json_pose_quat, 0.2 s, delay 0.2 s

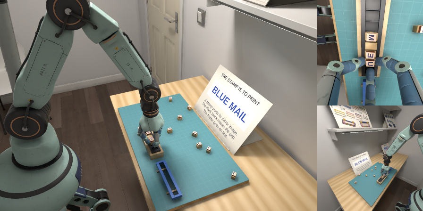R 363 -50 69, 0 0 -100, 89 -46 0, 19, tips 0 -19 146, 16 10 146, -12 7 144. Base. Camera 169 -698 755, 26 76 -60, 94 -35 -3
{"arm": {"position": [0.363, -0.050, 0.069], "rotation": [0.002, 0.856, 0.517, -0.001], "gripper": 0.019, "thumb": [0.000, -0.019, 0.146], "index": [0.016, 0.010, 0.146], "middle": [-0.012, 0.007, 0.144]}, "base": [0.000, 0.000, 0.000]}

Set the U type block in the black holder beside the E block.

{"arm": {"gripper": 0.018, "middle": [-0.013, 0.007, 0.145]}}
